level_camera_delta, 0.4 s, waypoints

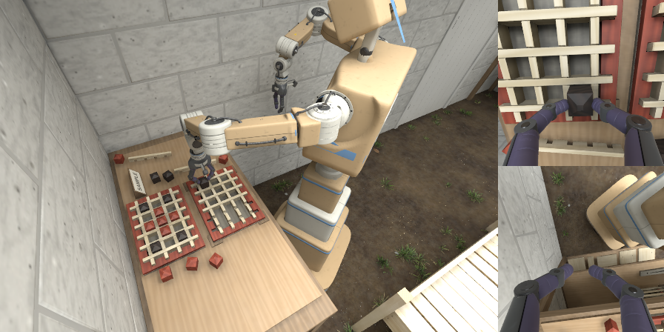R 157 737 1100, 0 100 0, 28 0 -96, 20, tips 0 -19 146, 0 18 147. L -187 838 707, 0 100 1, -88 1 -47, 28, tips 0 22 146, 0 -23 146. Base. Camera 1718, 1 73 69, 100 -1 0

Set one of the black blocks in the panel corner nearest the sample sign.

R500500500500500500501t500500500i500500500 L501510500500500500485t500480492i500529488 B500500500
